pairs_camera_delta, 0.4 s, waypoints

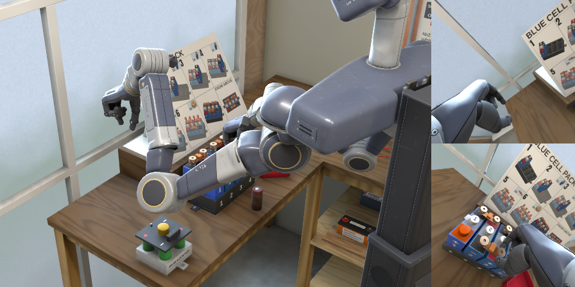R 58 26 1761, -1 85 52, -80 -32 51, 9, tips 16 30 124, 15 63 125, 7 45 70, -10 42 62, -21 41 56. L -231 -54 1542, -1 85 52, 78 34 -52, 14, tips 15 -26 125, 15 -67 125, 6 -44 74, -10 -40 66, -22 -39 59. Base. Camera 1085, 1 -85 -52

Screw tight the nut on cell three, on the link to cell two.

R: position x=+0 y=+0 z=+0 grip=+2 thumb thumb_x=-12 thumb_y=-1 thumb_z=+0 index index_x=+12 index_y=-1 index_z=+0 middle middle_x=+0 middle_y=+0 middle_z=-1 ring ring_x=+0 ring_y=+0 ring_z=+0 little little_x=+0 little_y=+0 little_z=+0 | L: position x=+0 y=+0 z=+0 thumb thumb_x=+0 thumb_y=+0 thumb_z=+0 index index_x=+0 index_y=+0 index_z=+0 middle middle_x=+0 middle_y=+0 middle_z=+0 ring ring_x=+0 ring_y=+0 ring_z=+0 little little_x=+0 little_y=+0 little_z=-1
